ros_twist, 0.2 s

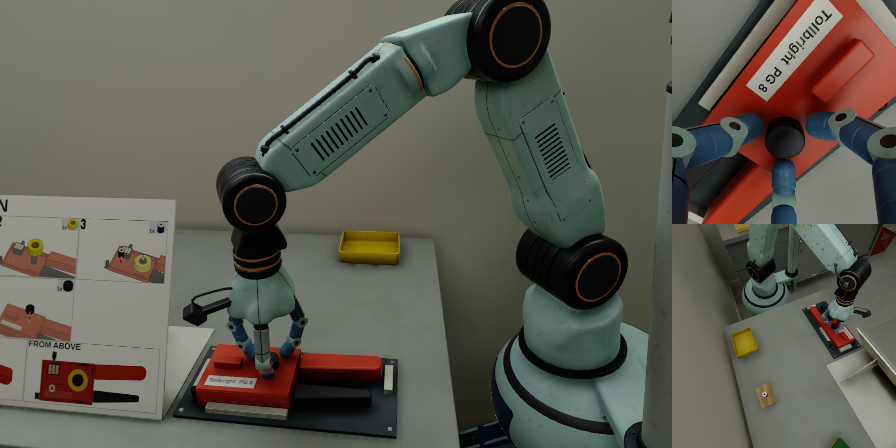R 409 183 57, 1 0 -100, 20 -98 0, 35, tips 0 -25 146, 22 13 147, -22 12 146. Camera 237 656 508, 13 -89 -44, -99 -13 -3

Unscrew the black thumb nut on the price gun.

twist: {linear: {x: 0.000, y: 0.000, z: 0.000}, angular: {x: 0.01, y: 0.00, z: -2.03}}
gripper: {position: 0.035}
thumb: {thumb_x: 0.000, thumb_y: 0.000, thumb_z: 0.000}
index: {index_x: 0.000, index_y: 0.000, index_z: 0.000}
middle: {middle_x: 0.000, middle_y: 0.000, middle_z: 0.000}
